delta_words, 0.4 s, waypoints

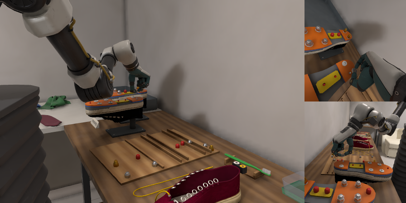R -68 235 1130, 0 100 0, 53 0 85, 6, tips 18 31 107, 18 59 108, 7 45 64, -10 42 58, -21 41 52. Base. Camera 418, 0 24 97, 100 1 0

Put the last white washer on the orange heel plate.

R down 17 near 2 close 3t499501499i501496498m500500500r500500500l500500500 B500500500
